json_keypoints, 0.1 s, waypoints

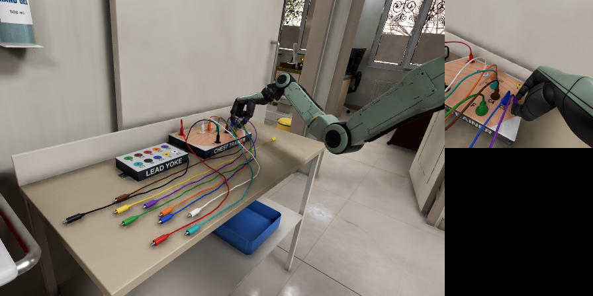R 780 76 67, 4 32 -95, 92 35 16, 5, tips 19 39 149, 21 74 150, 8 53 89, -14 48 79. Base. Camera -114 749 424, 76 -52 -40, -53 -85 9
{"arm": {"points": [775.6, 37.4, 180.4, 768.7, 71.3, 64.8, 791.5, 79.9, 68.6], "thumb": [19.2, 39.4, 148.7], "index": [21.0, 73.6, 149.9], "middle": [7.7, 52.6, 88.8], "ring": [-13.5, 48.1, 79.4]}, "base": [0.0, 0.0, 0.000]}

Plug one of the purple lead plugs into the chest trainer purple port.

{"arm": {"points": [773.9, 38.4, 180.4, 769.2, 73.1, 65.2, 787.6, 80.2, 68.3], "thumb": [19.2, 43.6, 148.6], "index": [21.0, 69.6, 149.8], "middle": [7.4, 52.8, 89.6], "ring": [-13.6, 48.1, 80.0]}}
